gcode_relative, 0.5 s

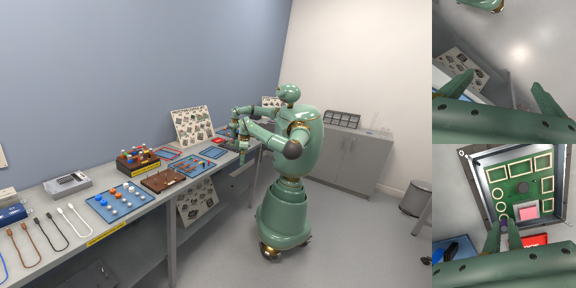R 469 -229 69, 0 0 -100, 55 84 0, 14. L 433 331 123, 1 0 -100, -1 100 0, 110. Base. Camera 535 1407 627, 4 -93 -37, -100 -7 7

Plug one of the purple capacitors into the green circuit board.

T1 G91 G1 X-0.3 Y-0.3 Z-6.7 A-0.3 B-0.2 C0.0 S0.0
